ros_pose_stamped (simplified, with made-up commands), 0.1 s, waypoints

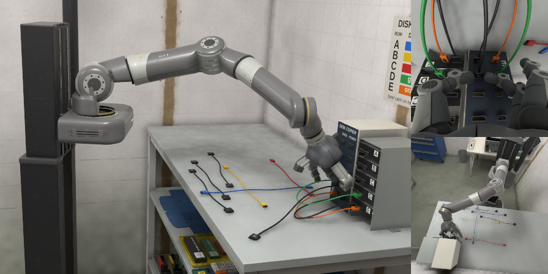R 842 -182 93, 53 23 -82, -33 94 5, 20, tips 0 -23 158, 30 94 176, 0 20 161, -30 101 173. Base. Camera 432 -1663 613, 0 97 -26, 100 2 5
pose: {position: {x: 0.8420, y: -0.1821, z: 0.0935}, orientation: {x: -0.154, y: 0.940, z: 0.074, w: 0.295}}
gripper: {position: 0.0195}
thumb: {thumb_x: 0.0000, thumb_y: -0.0229, thumb_z: 0.1576}
index: {index_x: 0.0303, index_y: 0.0944, index_z: 0.1759}
middle: {middle_x: 0.0000, middle_y: 0.0199, middle_z: 0.1611}
ring: {ring_x: -0.0303, ring_y: 0.1013, ring_z: 0.1733}
base: {forward: 0.0000, left: 0.0000, turn_left: 0.000}

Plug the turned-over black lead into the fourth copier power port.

pose: {position: {x: 0.8345, y: -0.1847, z: 0.0936}, orientation: {x: -0.142, y: 0.931, z: 0.062, w: 0.331}}
gripper: {position: 0.0199}
thumb: {thumb_x: 0.0000, thumb_y: -0.0230, thumb_z: 0.1577}
index: {index_x: 0.0303, index_y: 0.0963, index_z: 0.1749}
middle: {middle_x: 0.0000, middle_y: 0.0208, middle_z: 0.1610}
ring: {ring_x: -0.0303, ring_y: 0.0988, ring_z: 0.1748}
base: {forward: -0.0001, left: 0.0000, turn_left: 0.000}
